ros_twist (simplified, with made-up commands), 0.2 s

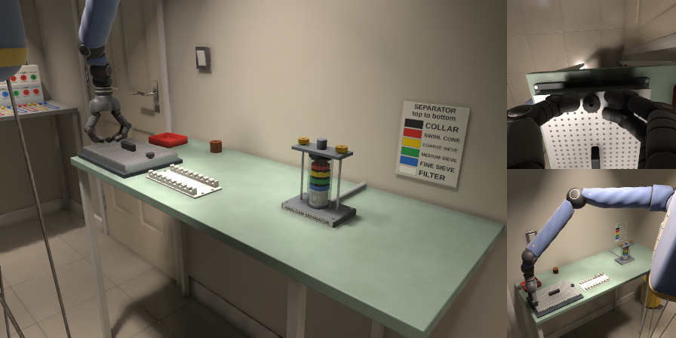R 875 83 895, -1 1 -100, 72 -69 -1, 35, tips 0 -29 158, 15 28 160, -15 28 160. Base. Camera -481 -652 1267, 94 12 -32, 13 -99 0

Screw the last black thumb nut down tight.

twist: {linear: {x: 0.000, y: 0.000, z: 0.000}, angular: {x: 0.00, y: 0.00, z: 0.00}}
gripper: {position: 0.024}
thumb: {thumb_x: 0.000, thumb_y: 0.033, thumb_z: -0.001}
index: {index_x: 0.000, index_y: -0.025, index_z: 0.002}
middle: {middle_x: 0.000, middle_y: -0.028, middle_z: 0.003}
cmd_vel: {linear: {x: 0.000, y: 0.000}, angular: {z: 0.00}}
